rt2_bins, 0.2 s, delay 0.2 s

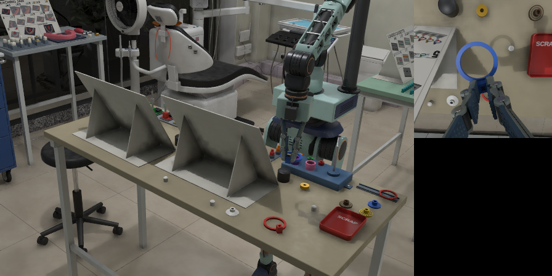R 521 228 1050, 0 0 -100, -29 96 0, 14. Base. Camera 1665 850 1676, -70 -58 -41, -65 76 3

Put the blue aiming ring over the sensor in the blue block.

0 115 94 129 128 130 123 242 128 128 128
